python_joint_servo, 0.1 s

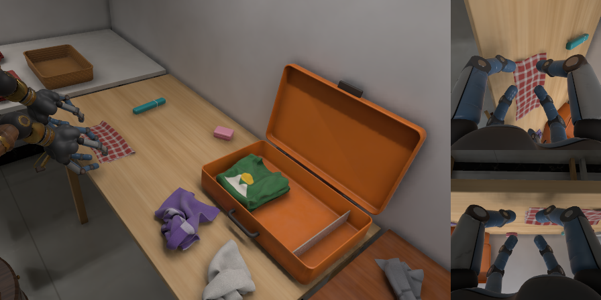R joints 77 23 -119 101 -15 -57 9, 665 -110 55, 72 1 -69, 48 72 51, 57, tips 0 -39 179, 38 0 179, 0 38 179, -38 0 179. L joints 46 56 -124 101 2 -65 -42, 672 121 63, 66 1 -75, 52 71 47, 58, tips 0 39 179, 38 0 178, 0 -38 178, -38 0 178. Torso joints 499. Base. Camera 369 -1096 850, 54 58 -61, 77 -63 8
right.servo_j([1.349, 0.408, -2.079, 1.762, -0.268, -0.999, 0.152])
right.gripper.move(0.057)
right.move_thumb(0.000, -0.039, 0.179)
right.move_index(0.038, 0.000, 0.179)
right.move_middle(0.000, 0.038, 0.179)
right.move_ring(-0.038, 0.000, 0.179)
left.servo_j([0.802, 0.975, -2.172, 1.771, 0.029, -1.142, -0.728])
left.gripper.move(0.058)
left.move_thumb(0.000, 0.039, 0.179)
left.move_index(0.038, 0.000, 0.178)
left.move_middle(0.000, -0.038, 0.178)
left.move_ring(-0.038, 0.000, 0.178)
torso.move(0.499)
base.move(0.000, 0.000, 0.000)

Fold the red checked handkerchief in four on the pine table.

right.servo_j([1.415, 0.446, -2.168, 1.794, -0.306, -0.988, 0.215])
right.gripper.move(0.070)
right.move_thumb(0.000, -0.044, 0.179)
right.move_index(0.045, 0.000, 0.179)
right.move_middle(0.000, 0.045, 0.179)
right.move_ring(-0.045, 0.000, 0.179)
left.servo_j([0.758, 1.016, -2.112, 1.773, 0.197, -1.152, -0.795])
left.gripper.move(0.089)
left.move_thumb(0.000, 0.056, 0.179)
left.move_index(0.056, 0.000, 0.178)
left.move_middle(0.000, -0.056, 0.178)
left.move_ring(-0.056, 0.000, 0.178)
